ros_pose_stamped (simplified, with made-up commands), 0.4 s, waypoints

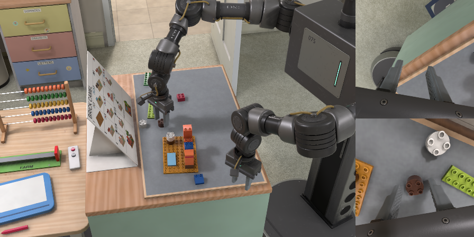R 576 -358 837, 0 0 -100, 23 -97 0, 48. L 499 99 872, 0 0 -100, 37 -93 0, 42. Base. Camera 1137 901 2035, -34 -68 -65, -88 47 -2
right_pose: {position: {x: 0.5763, y: -0.3583, z: 0.8375}, orientation: {x: 0.993, y: 0.117, z: 0.000, w: 0.000}}
right_gripper: {position: 0.0484}
left_pose: {position: {x: 0.4988, y: 0.0992, z: 0.8721}, orientation: {x: 0.982, y: 0.190, z: -0.001, w: 0.000}}
left_gripper: {position: 0.0424}
base: {forward: 0.0000, left: 0.0000, turn_left: 0.000}

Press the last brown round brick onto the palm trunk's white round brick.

right_pose: {position: {x: 0.5765, y: -0.3579, z: 0.8275}, orientation: {x: 0.993, y: 0.117, z: -0.001, w: 0.000}}
right_gripper: {position: 0.0084}
left_pose: {position: {x: 0.4988, y: 0.0993, z: 0.8721}, orientation: {x: 0.982, y: 0.190, z: -0.002, w: 0.001}}
